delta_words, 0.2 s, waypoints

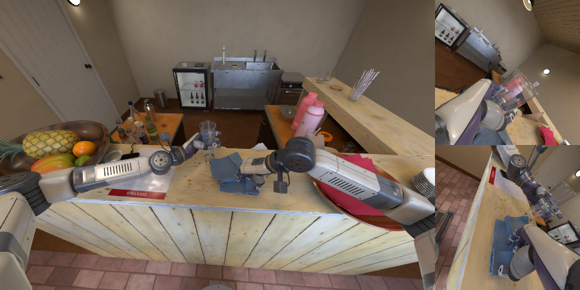R 110 463 297, 0 100 0, -88 0 48, 29, tips 15 16 124, 15 77 125, 7 44 74, -10 40 66, -22 39 59. L 3 373 430, 100 7 2, 2 0 -100, 27, tips 16 -33 122, 21 -96 127, 4 -54 124, -12 -73 122, -28 -77 109. Base. Head 2 42. Camera 1583, 0 67 74, 100 0 0

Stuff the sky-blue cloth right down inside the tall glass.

R left 1 up 24 away 3 cw 2 open 1t500500500i500499500m500500501r501501500l500500500 L right 0 tipaway 0 close 15t501487497i500504500m500503499r500500500l500500500 B500500500
